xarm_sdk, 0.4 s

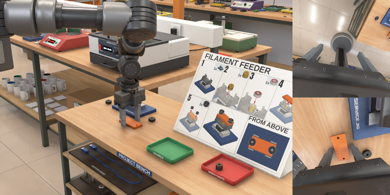R 465 -352 14, 0 0 -100, 100 -10 0, 56. L 373 104 333, 0 0 -100, 0 -100 0, 110. Base. Camera -421 -1260 596, 68 64 -36, 68 -73 -1
right.set_servo_cartesian([465.4, -352.1, 14.3, 180.0, 0.1, 84.3])
right.set_gripper_position(431)
left.set_servo_cartesian([372.9, 104.4, 333.4, 180.0, 0.0, 0.1])
left.set_gripper_position(850)
base.move(0.0, 0.0, 0.0)

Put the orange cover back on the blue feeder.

right.set_servo_cartesian([465.1, -351.6, 14.8, 180.0, 0.0, 84.4])
right.set_gripper_position(1)
left.set_servo_cartesian([373.1, 104.4, 333.4, 180.0, 0.0, 0.1])
